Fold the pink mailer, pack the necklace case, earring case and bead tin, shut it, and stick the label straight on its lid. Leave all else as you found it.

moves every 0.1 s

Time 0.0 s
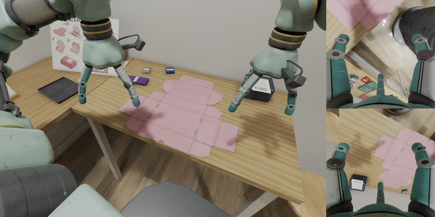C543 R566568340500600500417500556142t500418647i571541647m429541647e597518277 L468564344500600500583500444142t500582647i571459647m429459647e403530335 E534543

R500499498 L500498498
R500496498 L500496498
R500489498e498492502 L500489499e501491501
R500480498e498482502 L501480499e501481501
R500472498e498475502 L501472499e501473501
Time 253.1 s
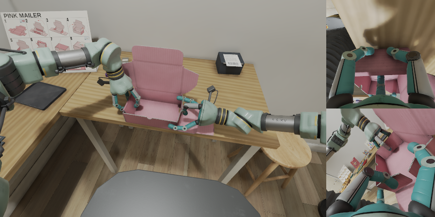C548 R514608355404503529508598516100t500528600i567532645m438535646e615570299 L466623372516599495477508597036t500525646i522487646m476487647e406552327 E508548

L500499500500499500500
L501497501500498500500m504500499
L502496501500497500500
L503494502500497500500m504501499
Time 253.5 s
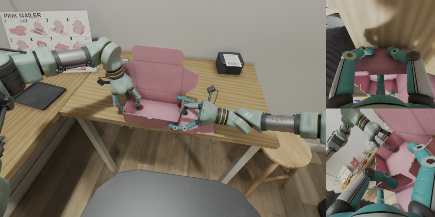C548 R514608355404503529508598516099t500528600i567532645m439534646e615570299 L466622373516599496474508596035t500525646i522487646m478486647e407552327 E508548

L503494502500496500500
Rt500499498i494507502 L503494502500496500500
Ri491510503m506498501 L502495502
Ri491510503m506498500 Lm503502498
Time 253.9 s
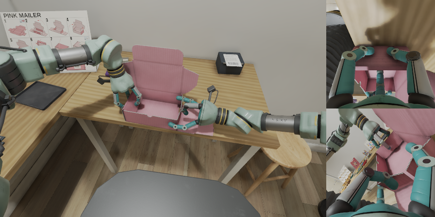C548 R514609356405503530508598516093t500527598i564530648m443532647e615570298 L467621373516599496470509595035t500525646i522487646m479486647e407551327 E508548

Ri494512501m506498500
Ri496513499m506498500 Lm502503499
Rt500500501i499514496m507498500
hold
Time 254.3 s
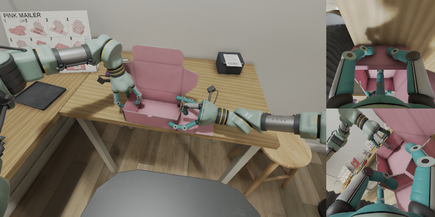C548 R514609355404503529508598516092t500527599i564530648m444532646e615570298 L467621373517599496470509595034t500525646i522488646m479487646e407551327 E508548

Lm501502500
Lm501502500
hold
hold
Rt500499498i498512500m493504500
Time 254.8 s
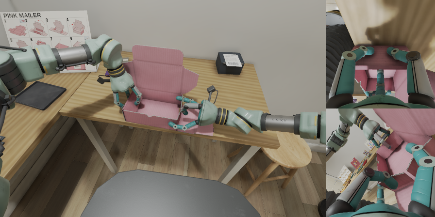C548 R514609355404503529508598516092t500527599i564530647m444532646e615570298 L467621374517599496470509595034t500525646i522488646m479487647e407551327 E508548

Ri499514499
Ri500515499m492505500
Ri502516498m494505499
Ri503517496m498503499 Lm500502499
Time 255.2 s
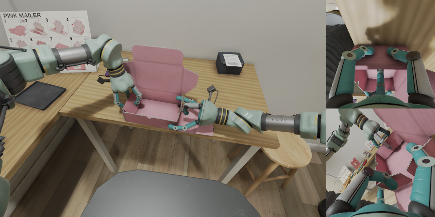C548 R514608355404503529508598516100t500526597i565531648m435538646e615570298 L467621374517599496470509595034t500525646i522488646m479488647e407551327 E508548

Ri503517495m502499500
Rt500501501i502516495m504497501 Lm500502500
Ri501516495m504497501
Rt500501502i502516495
